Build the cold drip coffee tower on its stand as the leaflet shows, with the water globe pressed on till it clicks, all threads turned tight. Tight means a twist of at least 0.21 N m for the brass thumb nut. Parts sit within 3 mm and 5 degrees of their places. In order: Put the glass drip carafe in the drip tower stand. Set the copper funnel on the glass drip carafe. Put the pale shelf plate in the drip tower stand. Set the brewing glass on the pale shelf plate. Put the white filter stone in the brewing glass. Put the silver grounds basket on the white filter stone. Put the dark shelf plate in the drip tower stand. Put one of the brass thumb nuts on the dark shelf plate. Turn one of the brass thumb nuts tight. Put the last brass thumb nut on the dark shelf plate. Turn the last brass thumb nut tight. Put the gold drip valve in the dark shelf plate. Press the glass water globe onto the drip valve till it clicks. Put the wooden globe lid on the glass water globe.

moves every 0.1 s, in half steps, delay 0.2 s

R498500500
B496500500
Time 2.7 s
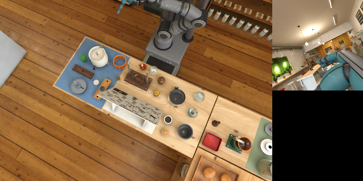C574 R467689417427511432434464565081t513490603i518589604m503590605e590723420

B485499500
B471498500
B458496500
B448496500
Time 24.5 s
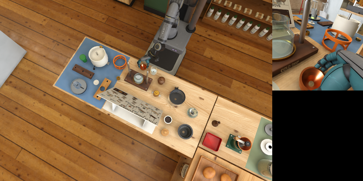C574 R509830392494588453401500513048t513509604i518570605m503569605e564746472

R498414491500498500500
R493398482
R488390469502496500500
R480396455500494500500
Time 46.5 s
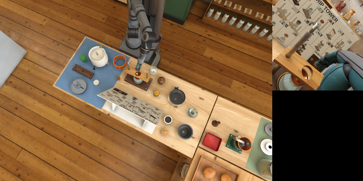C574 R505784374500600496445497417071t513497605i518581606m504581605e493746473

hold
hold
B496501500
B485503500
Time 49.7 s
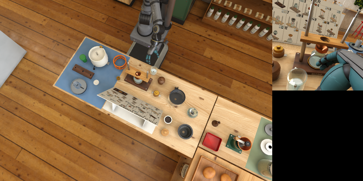C574 R528801393527588460418498443071t513498605i518581606m504581605e521747505

hold
hold
hold
R495518483
R494540466
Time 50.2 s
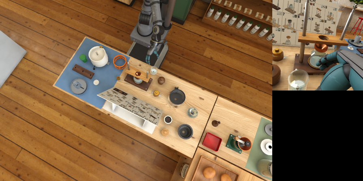C574 R527803392528585455416500446071t513498605i518581606m504581605e522747505

R497562451
R502572447
R509570453
R513560464
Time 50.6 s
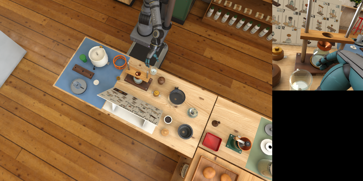C574 R527809387528585455416499446071t513498605i518581606m504581605e522746499

R511538476
hold
R501506496
hold
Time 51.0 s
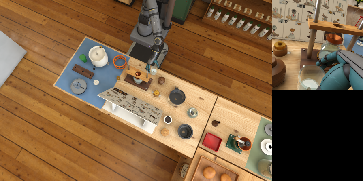C574 R529818381528585455416500446071t513498605i518581606m504581605e518745487

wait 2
Rt500505500i500496500m500495500
hold
Ri500496500m500495500
Rt500504500i500496500m500495500
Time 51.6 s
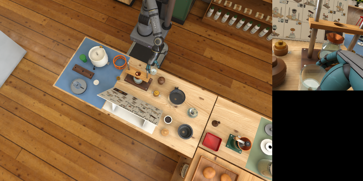C574 R529818381528585455416500446069t513498605i518580606m504580605e518745486

Rt500504500i500496500m500495500
Rt500504500i500496500m500495500
Rt500504500i500496500m500495500
Rt500504500i500496500m500495500
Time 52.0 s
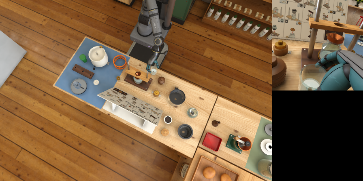C574 R529818381528585455416500446058t513504605i518575606m504573605e518745486

Rt500504500i500496500m499500500
Rt500499500i500496500m500501500
Rt500501500i500500499m500499500
Rt500507500i500496500m500496500
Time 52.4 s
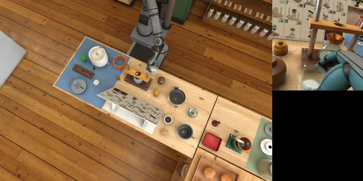C574 R529818381528585455416500446051t513507605i518571606m504570606e518745486

Rt500514499i500493500m500494499
Rt501518498i500490499m500494498
R498488500500502500500t501516498
R496466499500504500500t501517498i500489499m500492499
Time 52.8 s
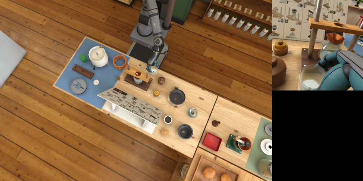C574 R529818381528585455416500446048t513508605i518569606m503569606e518745486

R496450501500508500500
R494446501500516498500
R491448502500528500500i499489499
R487450504500538500500
